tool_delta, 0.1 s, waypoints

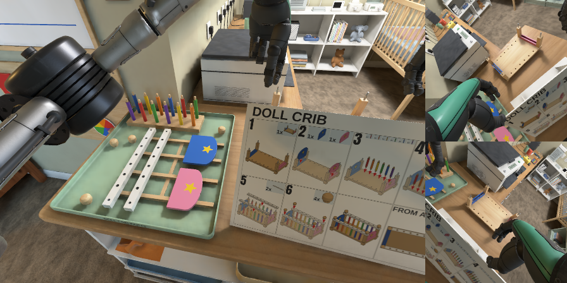R 372 181 311, -8 95 -29, 3 29 96, 39, tips 15 20 124, 24 74 125, 6 74 125, -10 40 66, -21 39 60. L 112 183 378, -9 94 -33, -36 -34 -87, 39, tips 15 -20 124, 24 -74 125, 6 -74 125, -10 -40 66, -21 -39 60. Base. Head 11 34. Camera 492, -2 68 73, 100 3 0

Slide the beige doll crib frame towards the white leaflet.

R468487514516502522501t500499500i500501500m500500500r500501500l500501500 L528497508490501487501t500500500i500499500m500500500r500499500l500501500 B500500500 E497498
